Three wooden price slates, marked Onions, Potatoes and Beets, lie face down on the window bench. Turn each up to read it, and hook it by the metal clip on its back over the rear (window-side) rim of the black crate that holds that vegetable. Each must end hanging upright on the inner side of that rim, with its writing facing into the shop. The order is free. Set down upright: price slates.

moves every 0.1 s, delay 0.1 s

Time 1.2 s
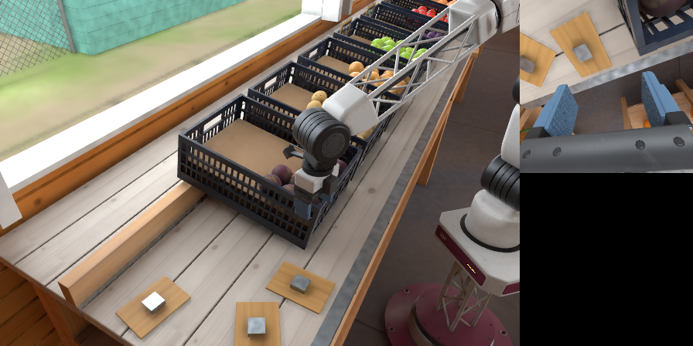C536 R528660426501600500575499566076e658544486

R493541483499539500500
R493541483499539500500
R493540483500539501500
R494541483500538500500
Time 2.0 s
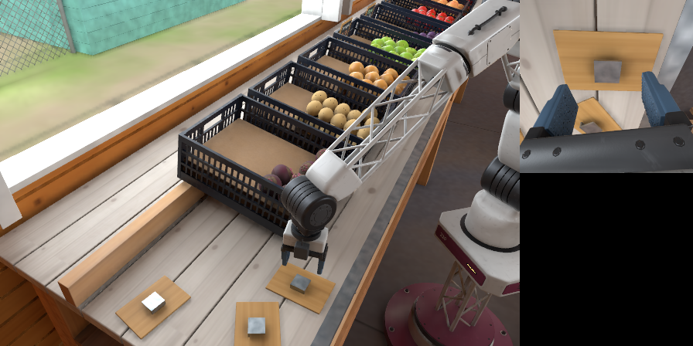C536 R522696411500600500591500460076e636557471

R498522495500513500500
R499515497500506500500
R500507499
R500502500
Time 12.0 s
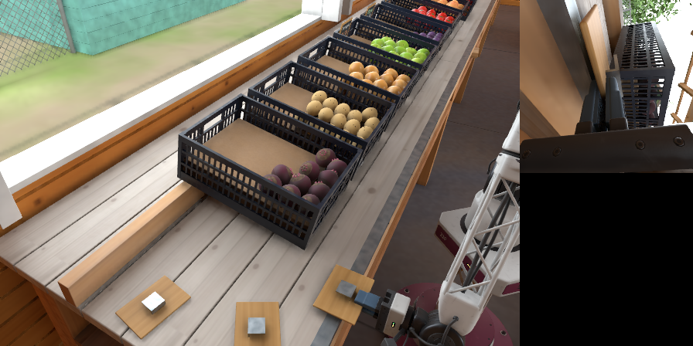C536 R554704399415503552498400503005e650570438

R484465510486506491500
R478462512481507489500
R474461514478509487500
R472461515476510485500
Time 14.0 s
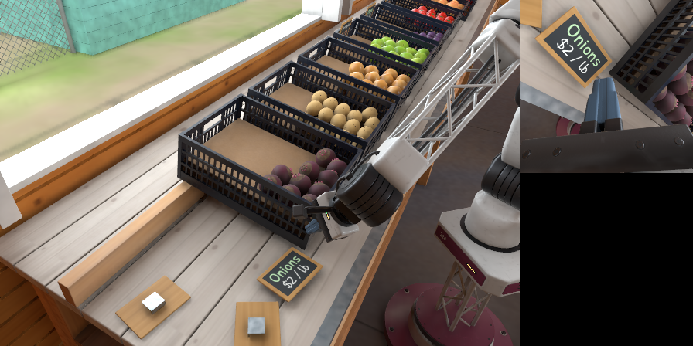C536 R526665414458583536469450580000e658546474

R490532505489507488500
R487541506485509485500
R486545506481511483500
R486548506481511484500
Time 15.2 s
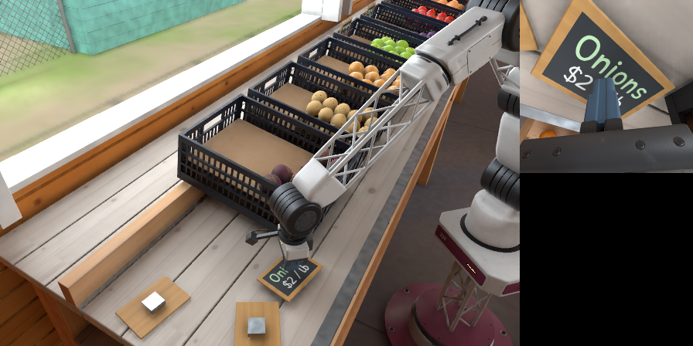C536 R516701418500600500481500598000e630559472

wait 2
R500502500
R500505500
R500509500
R500511501
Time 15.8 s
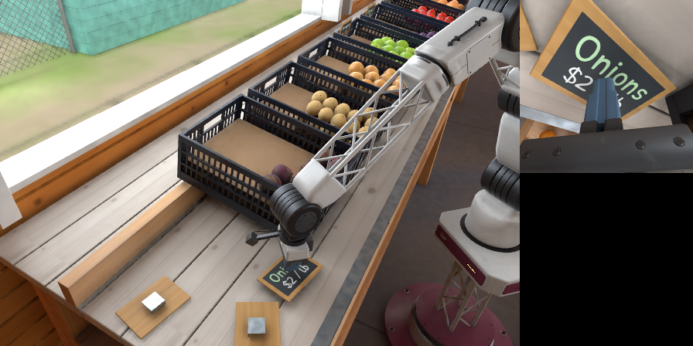C536 R516703418500600500481500598000e630560471

R500510501
R500507500
R502503497500497500500
R505502494500493500500
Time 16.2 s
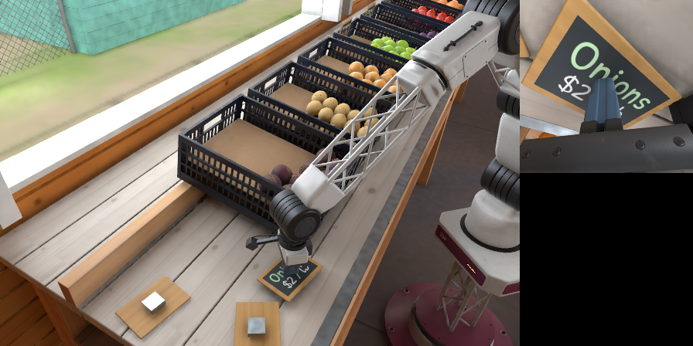C536 R516706418500600500481500598000e628561471

R508502489500487500500
R511502485500481500500
R514502482500478500500
R515502481500477500500
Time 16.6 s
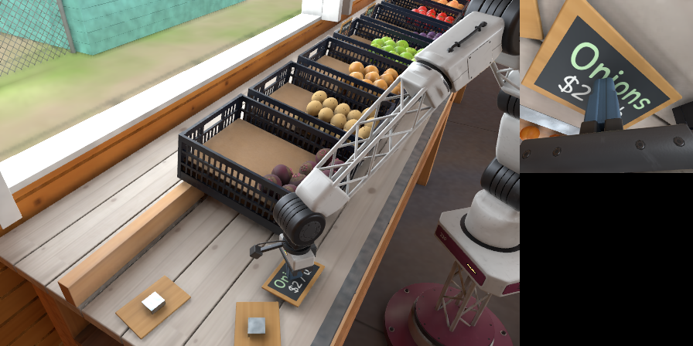C536 R519706414500600500464500593000e630561469

R514502481500475500500
R512502483500473499500
R510502487500470499500
R506502491500466500500
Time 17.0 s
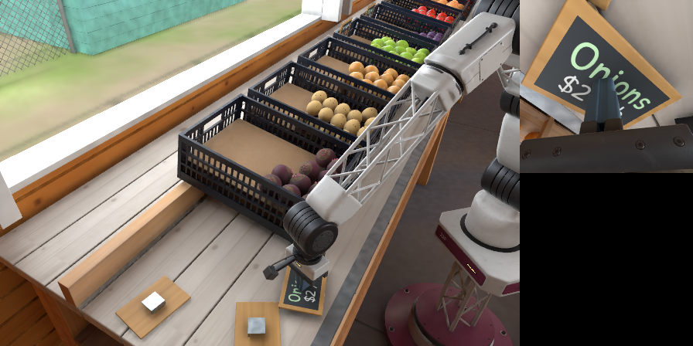C536 R524706406500600500433500574000e632560466

R504502495500462500500
R502502498500460500500
R501502500500459500500
R500501500500458500500
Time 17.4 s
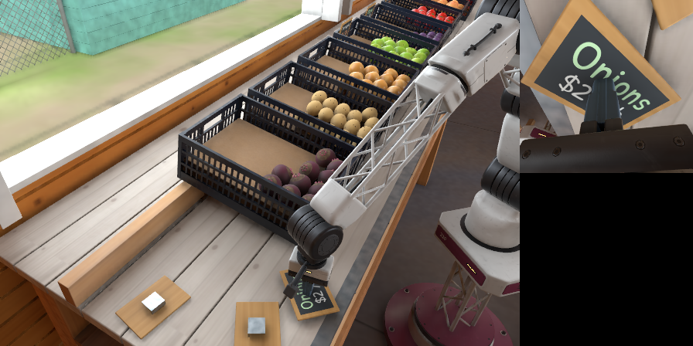C536 R526706404500600500403500523000e633560466

R500501500500458500500
R500502500500458500500
R500502500500458500500
R500501499500458500500
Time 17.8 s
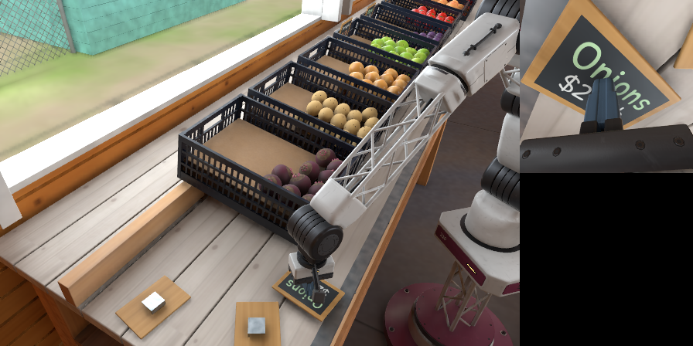C536 R526706404500600500407500462000e633560466

R500501499500458500500
R500501500500458500500
R500501500500460500500
R501501500500463500500
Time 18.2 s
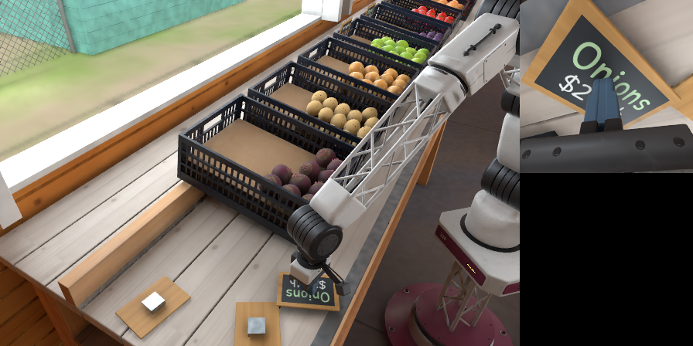C536 R526706404500600500446500416000e633560466

R501501500500472500500
R500501500500481500500
R500496500500490500500
R500489500
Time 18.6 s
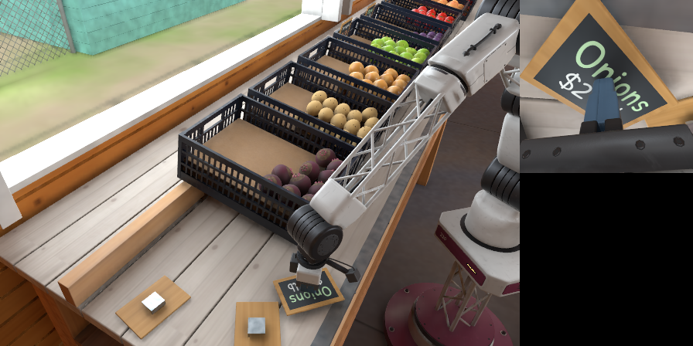C536 R526706404500600500479500402000e633560466

R500478499
R500473499
R500476500
R500484500
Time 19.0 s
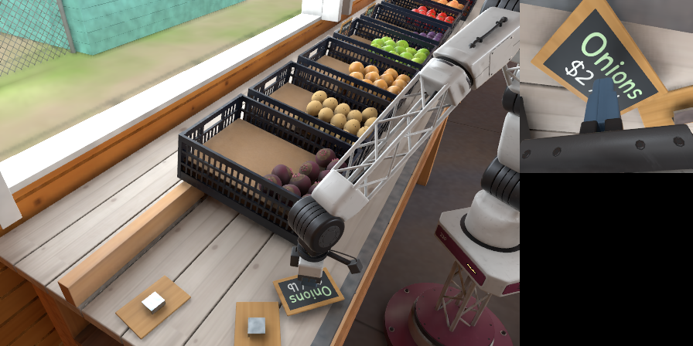C536 R526697404500600500480500402000e638557468

R500492500
hold
hold
R501501499503498500531
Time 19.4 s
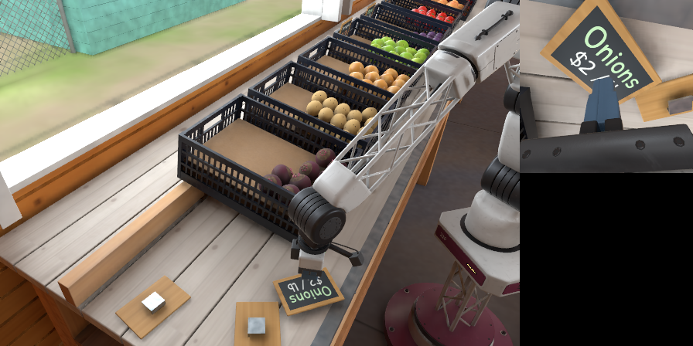C536 R526694404500600500480500402000e638556469

R501502497507496499500
R502504495512494499500
R503505493516492499500
R504505491521489498500
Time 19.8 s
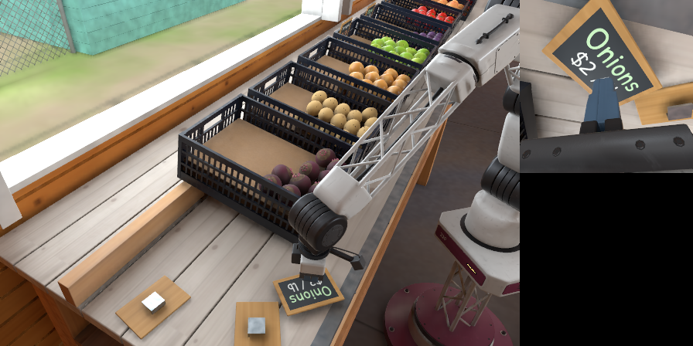C536 R527695402501599513487513402002e636559463

R505506488525487499500
R504506488527486500500
R504505488527486501500
R504505487527487503500
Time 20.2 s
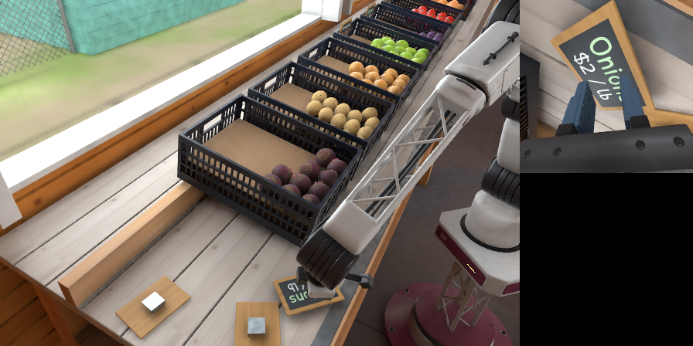C536 R529697398496588547505547412031e633565451

R503506487526487504500
R503509488523488504500
R502511490519490504500
R501512492514492503500
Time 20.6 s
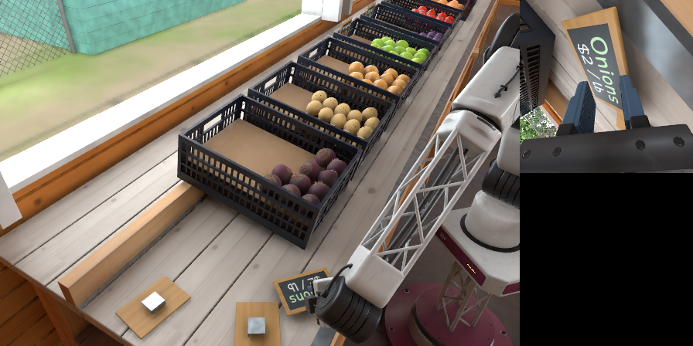C536 R530700393481567572516574435031e631572438

R501513495509495502500
R501511498505497501500
R500509500
hold
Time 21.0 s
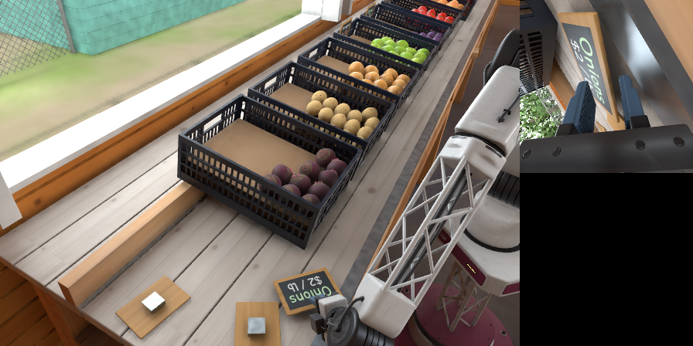C536 R530705391474557578518582446031e630576434

hold
hold
R500501502
R499501503
R498501506
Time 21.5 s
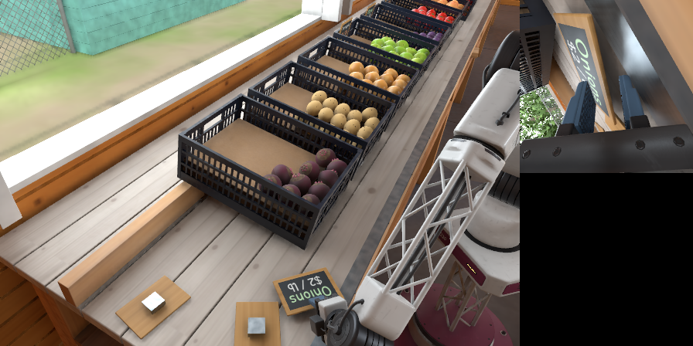C536 R530706391474557578518582446031e630576434

R497501509
R496501511
R497501510
R498502507
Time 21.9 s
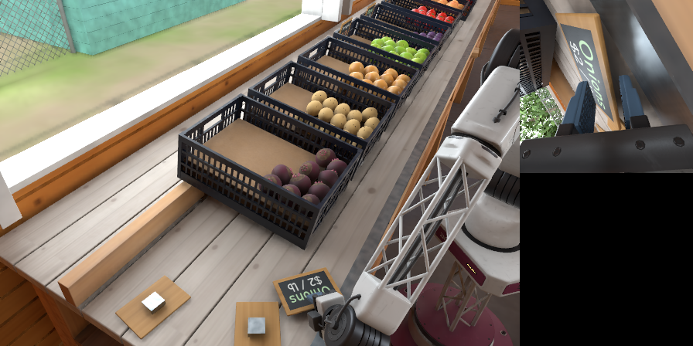C536 R529706394474558578518582445031e629575436

R499502505
hold
R499502503500500500469
hold
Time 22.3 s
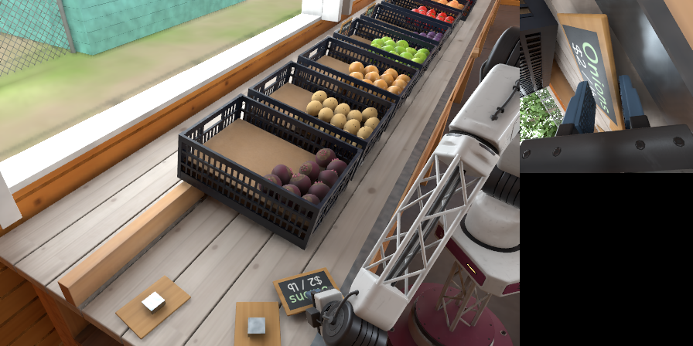C536 R529706396474558578518582445031e629575437

hold
hold
hold
R500501499500500500500
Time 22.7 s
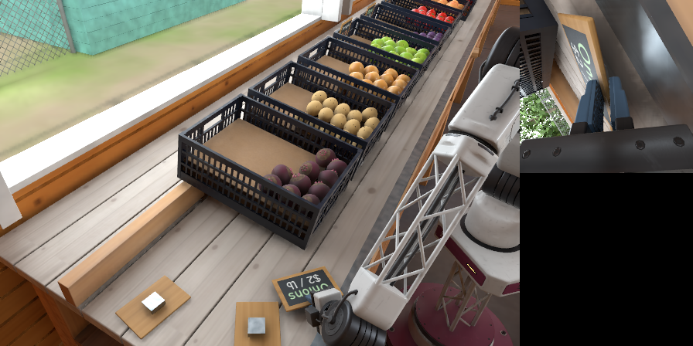C536 R528706396475557578518582446011e629575437

R500499499499500500500
R500497499497500499500
R500492499495500498500
R501487498493500498500
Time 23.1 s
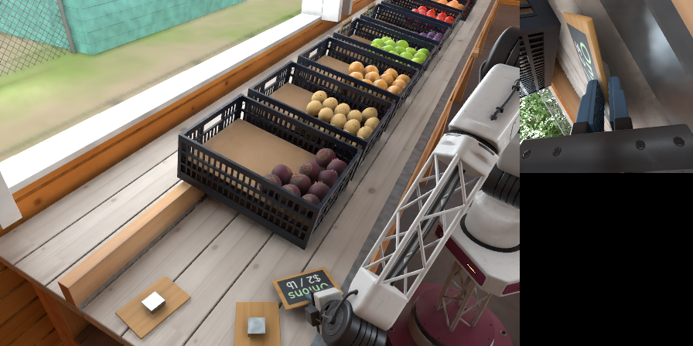C536 R528705396475557578518582446010e629575437

R501481498490500497500
R501476498488500496500
R500472498488500496500
R500471498488500496500
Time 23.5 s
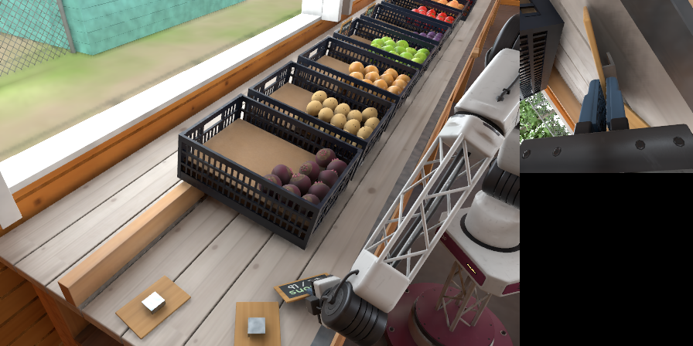C536 R529697396477566571521575437005e633569443

R500473498488500497500
R501476498490500497500
R501482499493500498500
R500487500496500498500
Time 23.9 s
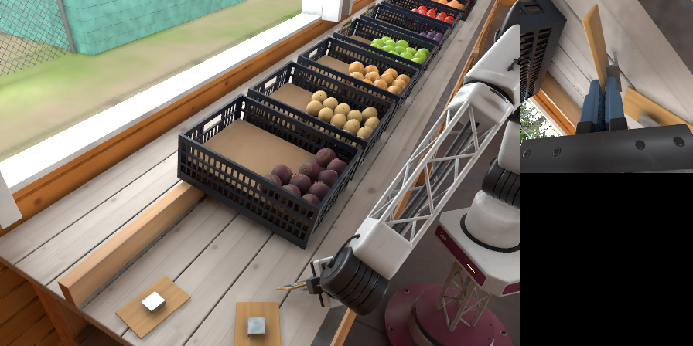C536 R529685395481579559524562425004e639561451

R500492500497500499500
R500497500
hold
hold
